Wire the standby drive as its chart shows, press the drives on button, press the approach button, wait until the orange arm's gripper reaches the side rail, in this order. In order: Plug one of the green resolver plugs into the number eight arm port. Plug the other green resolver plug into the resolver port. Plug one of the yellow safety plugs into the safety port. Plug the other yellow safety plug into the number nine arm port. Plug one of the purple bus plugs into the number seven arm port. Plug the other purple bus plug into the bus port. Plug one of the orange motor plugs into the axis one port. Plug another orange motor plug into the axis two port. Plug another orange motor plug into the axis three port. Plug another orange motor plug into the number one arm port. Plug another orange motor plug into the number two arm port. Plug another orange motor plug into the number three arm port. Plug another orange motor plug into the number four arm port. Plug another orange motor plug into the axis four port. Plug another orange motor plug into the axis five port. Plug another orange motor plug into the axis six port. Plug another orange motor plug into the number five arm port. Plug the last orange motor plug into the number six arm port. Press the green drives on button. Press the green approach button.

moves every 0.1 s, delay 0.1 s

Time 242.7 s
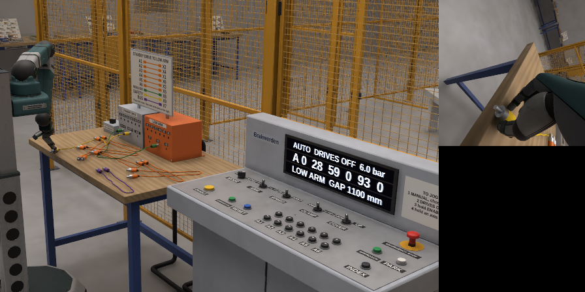C516 R274736999541590516448508585011t515530625i514568626m506543574e271600999

Rt500504500i501492500
R502502499t500500499i501495499
R503498504499502501500t501507498i502489497m500500499
R505493510499505503500t501515495i503481494m500500497
R507491522499510507500t502519493i503481493
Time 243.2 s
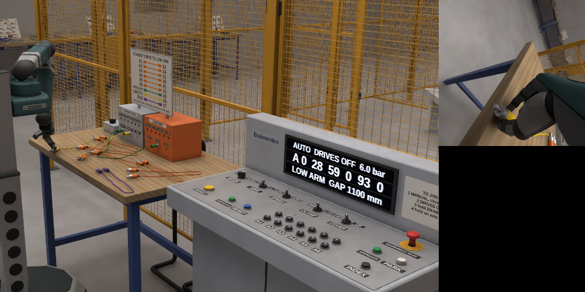C516 R274735999540591515450508586007t516531624i515563626m506543573e271599999

R509492532499515510500t501513496i502488496m500500497
R511494540499518512500t500509497i501491497m500500497
R512495545500520513500m500500497
R513496546500520513500t499510497i501489497m500500497
R513498546500518512500t499512497i502487496m500500497
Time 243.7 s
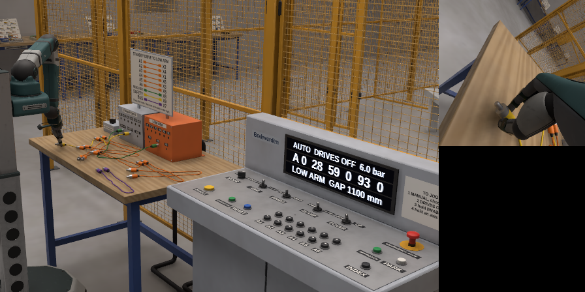C516 R279732999523597504478501598006t516533624i515563626m507543569e276592999

R512501545500517511500t500514496i503485495m500500497
R510503543501516510500t501516495i503483495m500500497
R498504532501513510500t501518494i503481494m500500497
R484504520501509510500t501520493i503480493m500501498
R480503509501506507500i503480492m500501498
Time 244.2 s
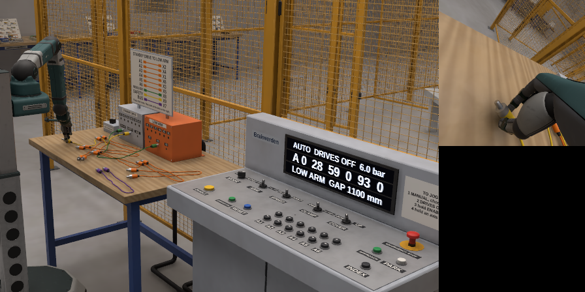C516 R281733999503600500507500600005t516533624i515562626m507544564e279594999

R483502504501504505500m500501499
R490501501500502503500
Rt501515495i503485495
Rt500508497i501491497
hold
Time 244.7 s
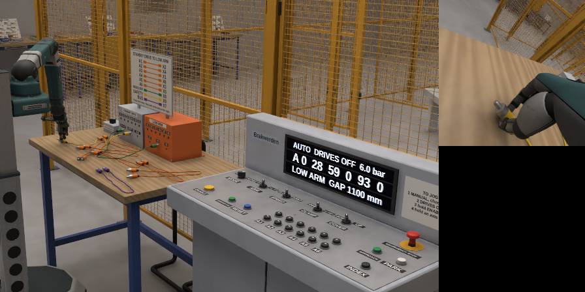C516 R275734999496600500512500599005t516533624i516562625m507545563e275596999

hold
hold
hold
hold
hold
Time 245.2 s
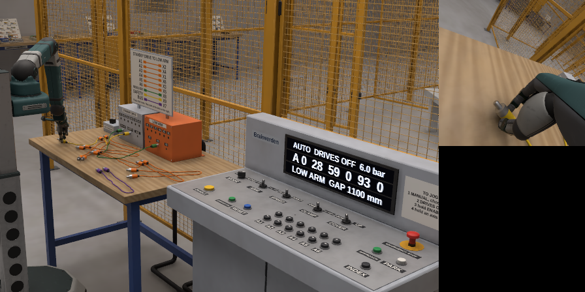C516 R275734999496600500512500599006t516533624i515563625m507545563e275596999

hold
hold
hold
hold
hold
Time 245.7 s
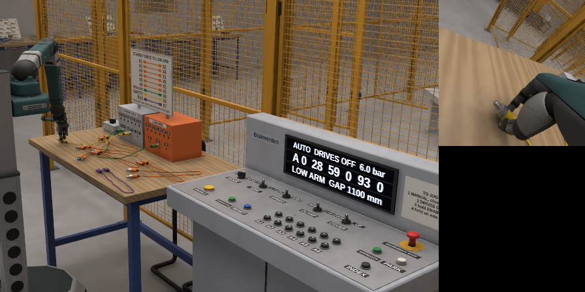C516 R275734999496600500512500599006t516533624i515562625m507545563e275596999

hold
hold
hold
hold
hold
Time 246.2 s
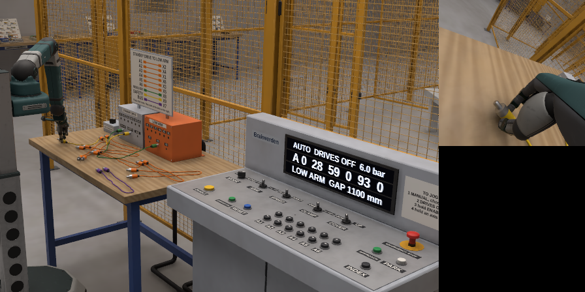C516 R275734999496600500512500599006t516533624i515562625m507545563e275596999

hold
hold
hold
hold
hold
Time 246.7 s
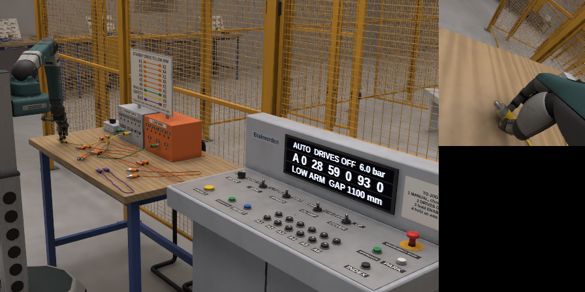C516 R275734999496600500512500599006t516533624i515563625m507545563e275596999

hold
hold
Rt500505499i501495499
R499499500t500501500i500499500
Rt500498500i500502500
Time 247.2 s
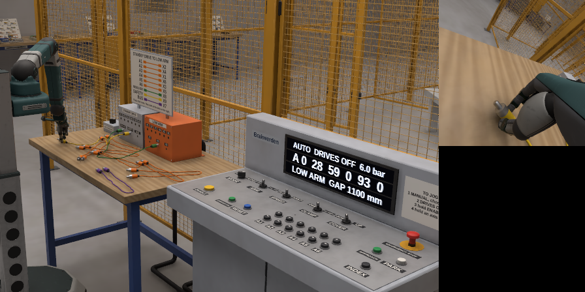C516 R275734999496600500512500599007t516532624i515563625m507545563e275596999

R500498500t500496500i500504500
R500495499t500496500i500504500
R501490499m500500501
R503485499501502501500t500497500m500499503
R507482497501507503500i500501500m500499507
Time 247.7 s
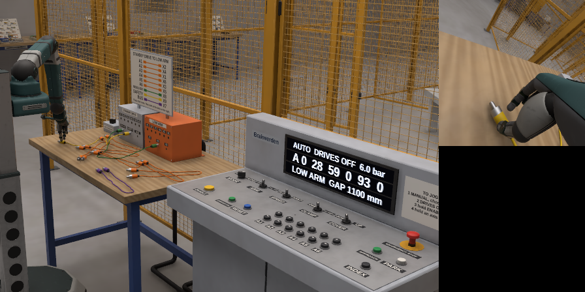C516 R275731999496600500512500599013t516528624i515568626m507545563e275593999

R518486493502516508500m500499507
R527492490503522512500m499500506
R520497493502516509500t500499501m499500505
Rm500500502
R501500500500501500500t500499500m500500502
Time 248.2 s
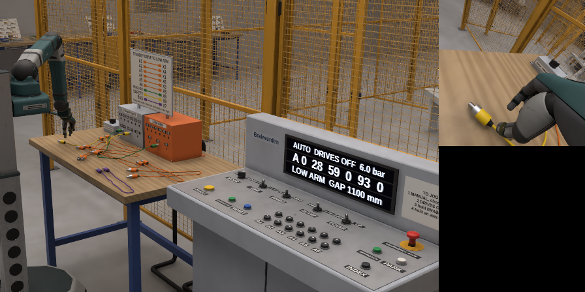C516 R283726999483598507538500593015t515526624i515569626m506543572e281588999

hold
hold
Rm500500501
R498502500501503502500
R491507500505510508500
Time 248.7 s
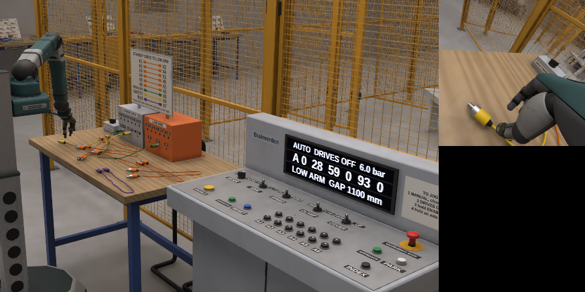C516 R283726999483598507538500592016t515525624i515569626m506543574e282588999

R487513501507514512500
R487518501506511511500
R490519501504507507500
R495517501502503504500
R498512501
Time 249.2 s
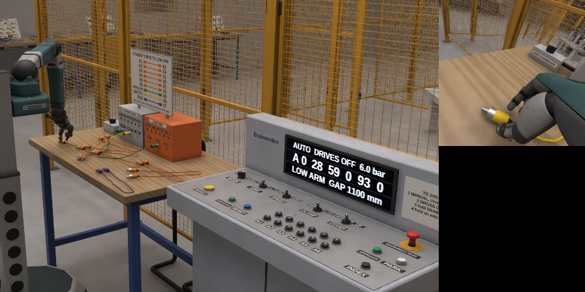C516 R276734999469593520554500584016t515525624i515569626m506543574e279598999

R499506500
hold
hold
hold
R500501500t500504500i500494500
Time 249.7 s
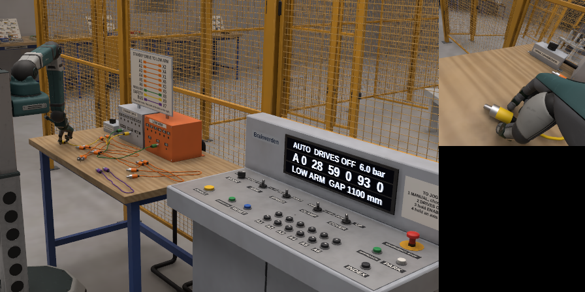C516 R276736999469593520554500584016t515525624i515569626m506543574e279601999

hold
Rt500504500i500494499
Rt500504500i501493499
Ri501494500
R500499500t500501500i499500500
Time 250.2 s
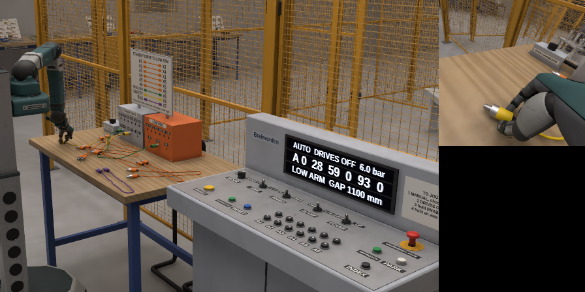C516 R276736999469593520554500584008t516529624i516562625m506543574e279601999

R500491500t500508498i501493497m500500499
R501479500t501517494i502484493m500500497
R504465499500502501500t501514496i502486495
R508455498499504502500t501511497i502490497m500500497
R512447497498506503500t501511497i502489497m500500497
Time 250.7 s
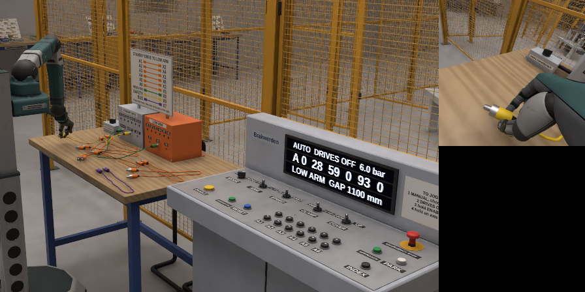C516 R277725999468592521556501583006t516531624i516560625m506543572e279593999

R516443496497507504500t501514496i502486496m500500497
R517442495497508504500t501517495i502483494m500500497
R518442495497509504500t502520493i503481492m500500497
R518441495497509504500t502522492i504479491m500500497
R518441495497509504500t503524491i505477490m500500497
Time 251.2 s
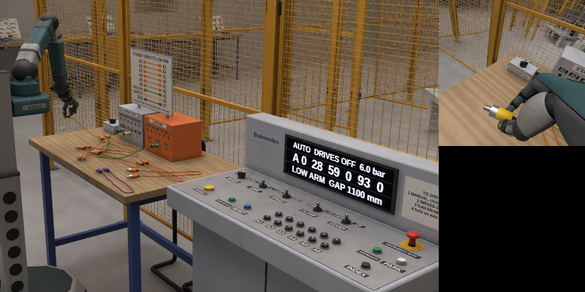C516 R286694999465591522567508574006t515531624i516560625m507544567e282564999

R520442494497509504500m500500497
R523445491497510505500
R532455483497514505500m500501498
R541467474497518506500
R547480467497520506500
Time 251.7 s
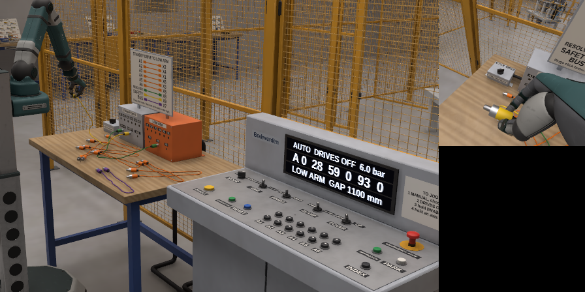C516 R299666999462589526580518557006t516531624i516559625m507544563e283543995

R549489463497521506500
R551492462497522506500
R551493461497523506500
R552492460497523506500
R552492460498523506500
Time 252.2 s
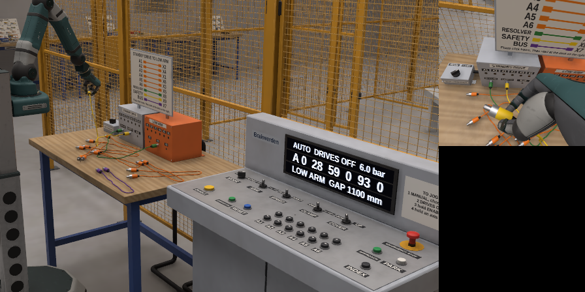C516 R324660999464585538593531520006t516531624i516559625m507545563e288537981

R552493460498523506500
R553494460498523506500
R553500460499523506500
R552509461499522505500
R549523465499519504500
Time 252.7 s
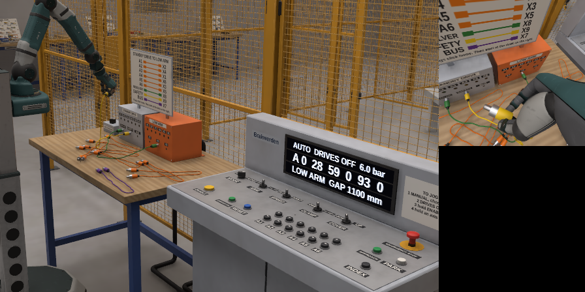C516 R351657999473582550588542479006t516531624i516559625m507545563e294536973

R546535470500517504500
R543541473500516503500
R541543474500514503500
R540544474500513503500
R540544474500513502500
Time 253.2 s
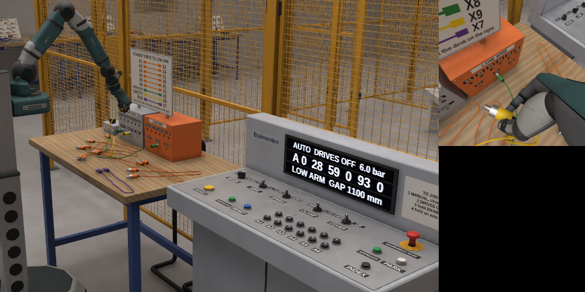C516 R373677999482581556575548455006t516531624i516559625m507545563e314547977

R540545474501513502500
R540545474501513502500
R539544475500513503500
R539545475500512503500
R539545475501511502500
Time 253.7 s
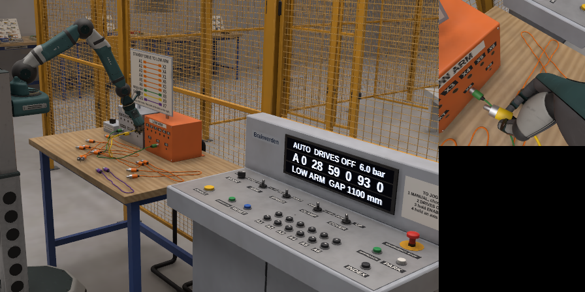C516 R394700999491580560559552439006t516531624i516559625m507545563e335566977

R539544476501511502500
R537539483501509501500
R533533491501506501500
R526524500
R519515506
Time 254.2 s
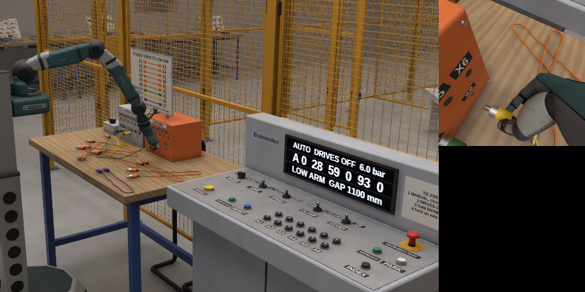C516 R413721999497579561547555431006t516531624i516559625m507545563e348590974

R510507505
hold
Rt502521493i503480492
Rt501514496i502488496m500501499
R501500500t501510497i502491497
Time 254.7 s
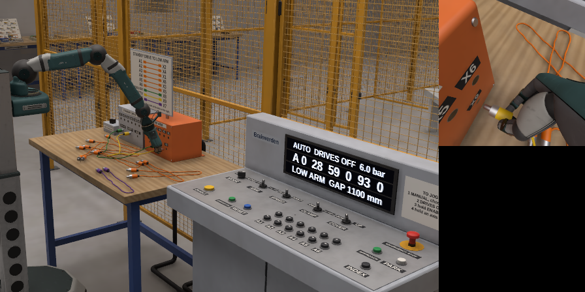C516 R417723999497579561548555431006t516531624i516560625m507545563e350597974

R503500501501501498500
R506500502502503497500
R504500502502503498500
R502500501501501499500
hold
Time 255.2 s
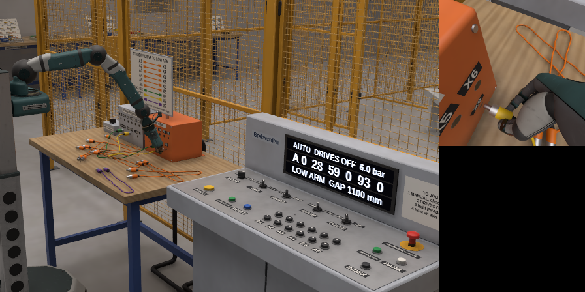C516 R419723999502578563547555431007t516531624i516561625m507546562e350598974

R500500499
hold
hold
R500499501499499502500
R500498502498498504500
R502499502499498503500
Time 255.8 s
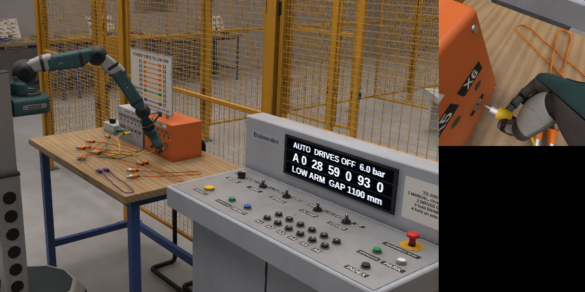C516 R419723999501578562547555431007t516531624i516561625m507546562e350598974

R503500502
R503500503
R502500503
R502500502
hold
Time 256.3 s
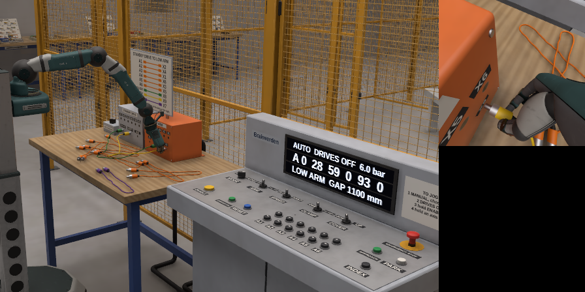C516 R420723999497579562547555431007t516531624i516561625m507546562e350599975

hold
R502499502t501512497i501487496m500499501
R504499504t501515496i502484494
R505499505t502517495i503482493
R506499506t503521493i504478491
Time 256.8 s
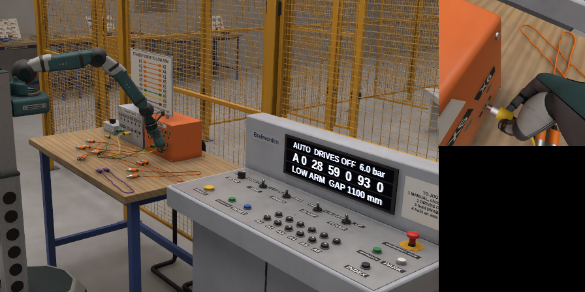C516 R421723999497579562546556431006t515532624i515561625m507545563e350600975

R507499506t504524491i505475489
R507499506t504528488i505471486
R508499507t505531486i506468484
R509499508t506533484i507465481
R508499508
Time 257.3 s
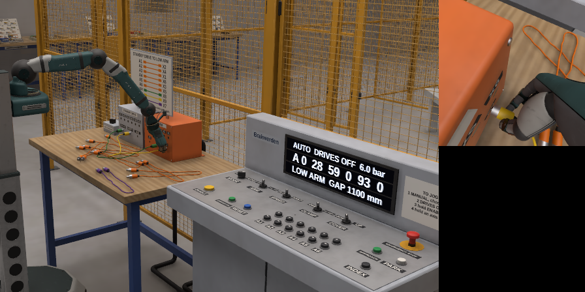C516 R423723999497579562546556431005t514533623i516561625m507545563e350602976

Ri507465481
R503498503t506533484
R500498501
R498499499
R497499498
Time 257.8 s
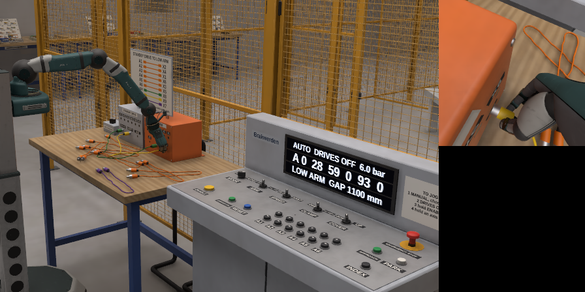C516 R423723999497579562546556431004t514533623i515561625m507545563e350602976

R497499498
hold
hold
R499500500t501518494i503481493
R500500500t499500500i500499500
Rt500498500i500502500
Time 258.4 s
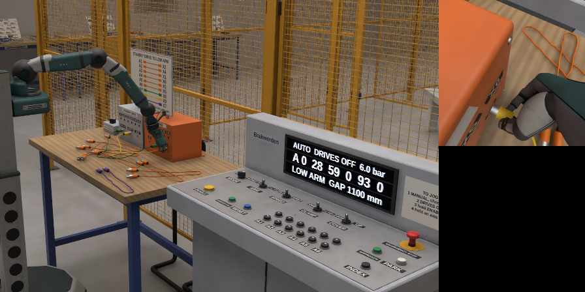C516 R423723999497579562547556431005t516533624i515561625m507545563e350601976

R499499499t500496500i500504500
R498495495t500493500i500507500m500500502
R497490490500501500500t500493500i500507500m500499505
R494483485t500496500i500504500m500499504
R489479480499498499500i500501500m500499507
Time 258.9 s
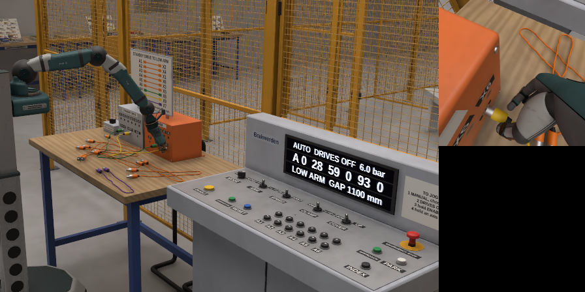C516 R421720999498579562546555431017t515525624i515569626m507544566e350598975

R478480475496489496500m499500506
R465485472494480494500m499500506
R458495470491474493500m500500502
R455505470489470492500m500500502
R454511471488469491500
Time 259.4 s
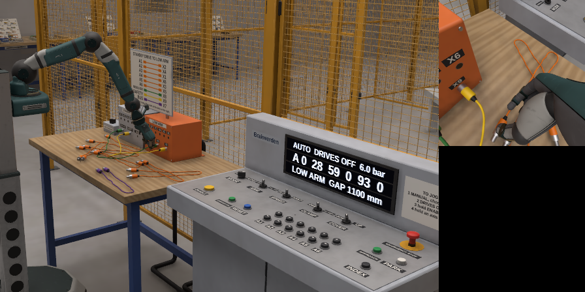C516 R405713989488585551572542445017t515524624i515569626m506543573e346581968

R454512471487470491500
R453513471486471491500
R453513472485471491500
R453513471484471491500
R452513471483471492500
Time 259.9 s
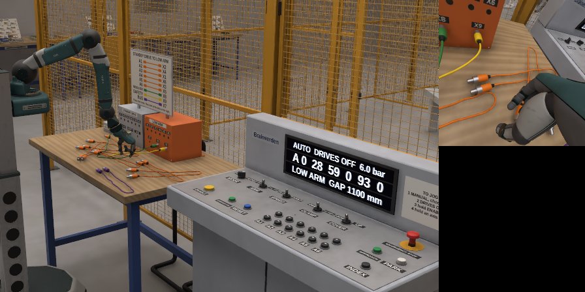C516 R379720972485597518597518486017t515524624i515569626m506543574e345577962

R452513471482472492500
R455512473482475492500
R472508483489485495500
R491503494496495499500
hold
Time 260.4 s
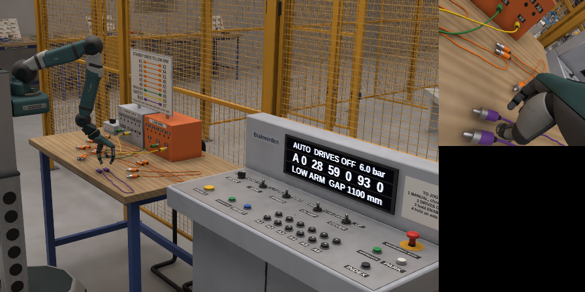C516 R359726958496599487597506523017t515524624i515569626m506543574e349584956

R501500500
R500502501500499500500
R501511507497493499500
R501521513495487498500
R500523511496490499500
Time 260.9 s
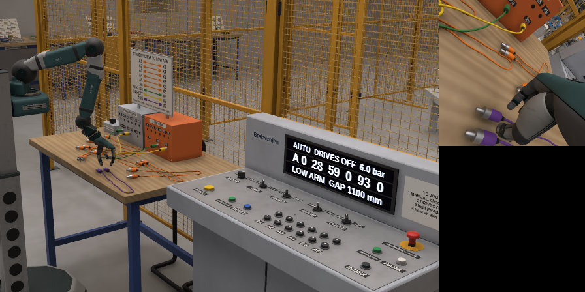C516 R359729960498599484595507530017t515524624i515569626m506543574e350587957

R500518505
R500510501
R499503501
hold
hold
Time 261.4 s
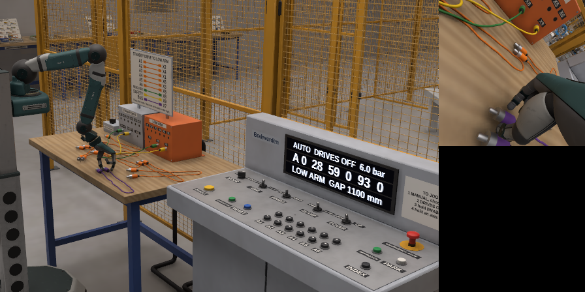C516 R359735962500598481593507535017t515524624i515569626m506543574e352595960

R500501500t500504501i500495500
R499501500
Rt500504500i500494500
Rt500506500i500494500
R499501500i501494500
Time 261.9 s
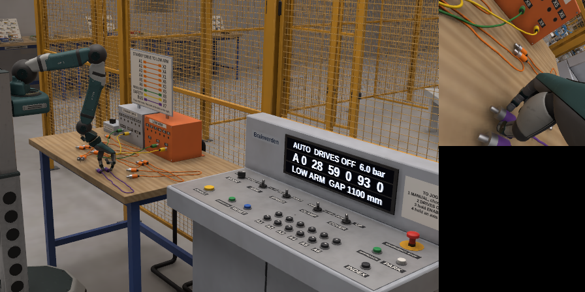C516 R359735962500598482593507535011t515528625i515565626m506543574e352595961

R500501500501502501500t500504500i501493500
R501501499507512501500t500502499i501495498
R502501498514522502500t500506498i501492497m500500498
R503501497517527501500t501511496i501489496m500500497
R503500497517528500500t501510497i501492498
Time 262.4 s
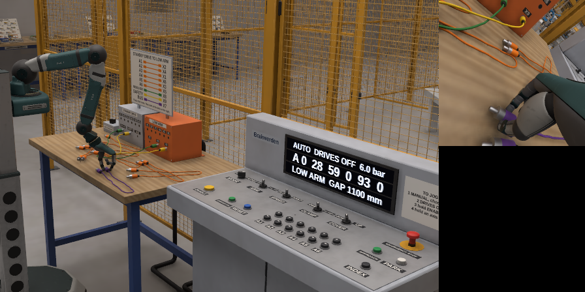C516 R360736963496600496599505514008t515530625i516561625m506543573e352595959

R503500497518528498500t501511497i501491497m500500497
R502501496518527496500t501509498m500500497
R501502496519526494500i502490497m500500497
R501502496519525492500t501510497m500500497
R500502496520524489500m500500497
